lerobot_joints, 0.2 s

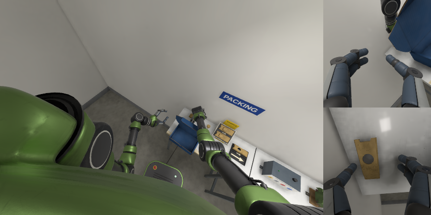R joints -15 27 45 -31 -41 -130, 650 -107 31, 0 0 -100, -96 28 0, 95, tips 0 -57 146, 12 55 147, -12 55 147. L joints 17 -14 101 55 -84 -33, 501 141 200, 81 -57 -15, -49 -51 -71, 40, tips 0 29 146, 12 -28 146, -12 -28 146. Torso joints 812. Base. Camera 99 25 964, 50 19 -84, 35 -94 0
{"right_j1.pos": -14.9, "right_j2.pos": 27.0, "right_j3.pos": 44.9, "right_j4.pos": -31.0, "right_j5.pos": -40.7, "right_j6.pos": -130.5, "right_grip.pos": 75, "right_thumb_x.pos": 0.0, "right_thumb_y.pos": -56.6, "right_thumb_z.pos": 145.6, "right_index_x.pos": 11.5, "right_index_y.pos": 55.0, "right_index_z.pos": 146.6, "right_middle_x.pos": -11.5, "right_middle_y.pos": 55.3, "right_middle_z.pos": 146.7, "left_j1.pos": 16.9, "left_j2.pos": -14.0, "left_j3.pos": 100.9, "left_j4.pos": 55.3, "left_j5.pos": -84.4, "left_j6.pos": -32.9, "left_grip.pos": 32, "left_thumb_x.pos": 0.0, "left_thumb_y.pos": 29.1, "left_thumb_z.pos": 145.6, "left_index_x.pos": 11.5, "left_index_y.pos": -28.2, "left_index_z.pos": 146.3, "left_middle_x.pos": -11.5, "left_middle_y.pos": -28.0, "left_middle_z.pos": 146.5, "t1.pos": 811.7, "forward.pos": 0.0, "left.pos": 0.0, "turn_left.pos": 0.0}

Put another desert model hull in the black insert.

{"right_j1.pos": -14.9, "right_j2.pos": 28.2, "right_j3.pos": 40.9, "right_j4.pos": -32.9, "right_j5.pos": -38.2, "right_j6.pos": -128.1, "right_grip.pos": 75, "right_thumb_x.pos": 0.0, "right_thumb_y.pos": -56.8, "right_thumb_z.pos": 145.6, "right_index_x.pos": 11.5, "right_index_y.pos": 55.4, "right_index_z.pos": 146.6, "right_middle_x.pos": -11.5, "right_middle_y.pos": 55.6, "right_middle_z.pos": 146.7, "left_j1.pos": 16.9, "left_j2.pos": -14.0, "left_j3.pos": 100.9, "left_j4.pos": 55.3, "left_j5.pos": -84.4, "left_j6.pos": -32.9, "left_grip.pos": 32, "left_thumb_x.pos": 0.0, "left_thumb_y.pos": 29.2, "left_thumb_z.pos": 145.6, "left_index_x.pos": 11.5, "left_index_y.pos": -28.3, "left_index_z.pos": 146.2, "left_middle_x.pos": -11.5, "left_middle_y.pos": -28.3, "left_middle_z.pos": 146.4, "t1.pos": 811.7, "forward.pos": -0.1, "left.pos": 0.0, "turn_left.pos": 0.0}
